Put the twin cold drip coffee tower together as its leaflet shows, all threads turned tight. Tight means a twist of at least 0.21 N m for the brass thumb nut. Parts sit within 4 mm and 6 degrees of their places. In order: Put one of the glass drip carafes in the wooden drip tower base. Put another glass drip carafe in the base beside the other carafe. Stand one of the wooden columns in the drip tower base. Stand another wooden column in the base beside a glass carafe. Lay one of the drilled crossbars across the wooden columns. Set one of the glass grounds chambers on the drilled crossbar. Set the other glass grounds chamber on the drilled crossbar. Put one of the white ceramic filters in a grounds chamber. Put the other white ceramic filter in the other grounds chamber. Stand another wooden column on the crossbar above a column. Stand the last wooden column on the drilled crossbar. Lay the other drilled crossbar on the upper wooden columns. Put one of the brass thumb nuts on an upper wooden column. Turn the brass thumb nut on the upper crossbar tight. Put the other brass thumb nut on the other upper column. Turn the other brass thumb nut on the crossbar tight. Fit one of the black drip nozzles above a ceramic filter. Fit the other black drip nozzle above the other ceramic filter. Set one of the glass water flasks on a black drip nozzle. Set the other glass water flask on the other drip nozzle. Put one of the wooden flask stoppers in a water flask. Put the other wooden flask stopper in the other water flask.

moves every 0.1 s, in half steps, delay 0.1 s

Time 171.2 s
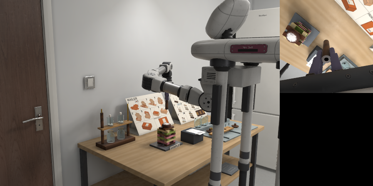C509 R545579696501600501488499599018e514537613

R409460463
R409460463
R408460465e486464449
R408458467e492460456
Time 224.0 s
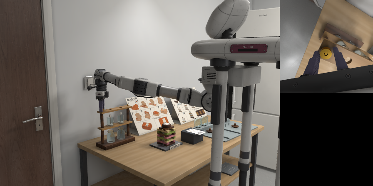C509 R438589651501600501500499600034e501541586

R500500500500386500500
R500498500501386498500
R500498500501388498500
R500500500501388498500
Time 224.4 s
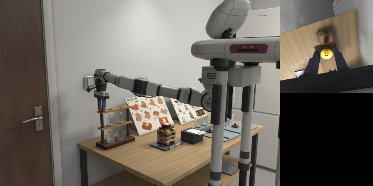C509 R438589651501600501427500568034e501541586

R500500500500386500500
R499500497500386500500
R500500500500388500500
R500500500501388498500
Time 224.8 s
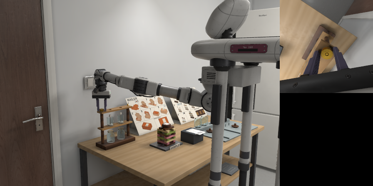C509 R438589651500600501400501492034e501540586

R500500500501388498500
R500500500501386498500
R500500500500386500500
R500500500500388500500
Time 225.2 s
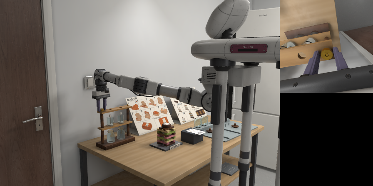C509 R438589651501600501438502422034e501539586

R500500500501388498500
R500500500501386498500
R500500500500386500500
R500500500500388500500
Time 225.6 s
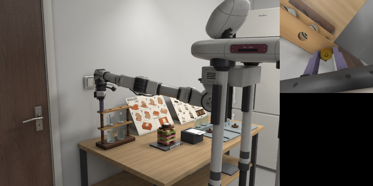C509 R438589650501600501515501401034e501539586

R500500500501388498500
R500500500501388498500
R500500500499386497500
R500500500498386499500
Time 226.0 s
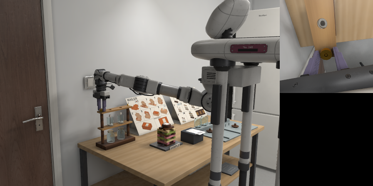C509 R438589651501600501582500443034e502538586

R500500500500388500500
R502500501500388500500
R500500500501412498500
R500500500501456498500
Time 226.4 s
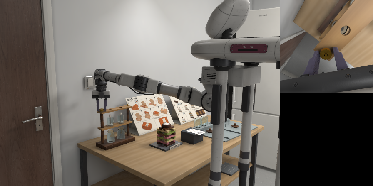C509 R438589650501600501598499522034e502537586

R500500500500488500500
hold
R500500500500500500466
hold
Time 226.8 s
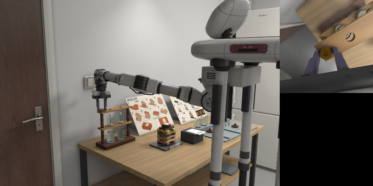C509 R438589651501600501591499541034e502537586

hold
hold
hold
hold
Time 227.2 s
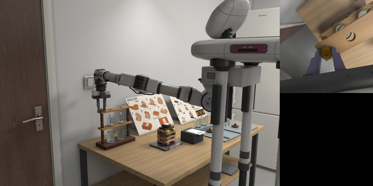C509 R438589650501600501591499541027e502537586

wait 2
R502500501500546500500
R502500501500592500500
R502500501499612502500
R502500501499614502500
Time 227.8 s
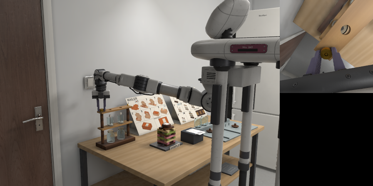C509 R438589650501600501600499501027e502537586

R504500501500614500500
R504500501500614500500
R504500501500616500500
R504500501500616500500
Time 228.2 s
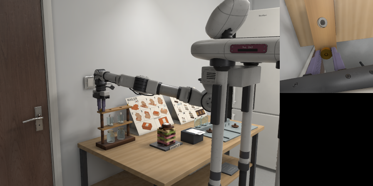C509 R438589650500600501569500428027e502538586

R504500501500616500500
R503500499500614500500
R500500500502612501500
R500500500502614501500
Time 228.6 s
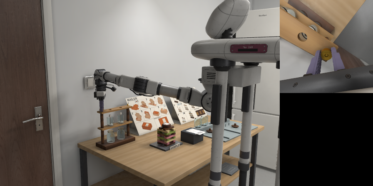C509 R438589650501600501493501400025e502539586

R499500502501614503500
R499500502499612502500
R499500502499612502500
R501500503500614500500
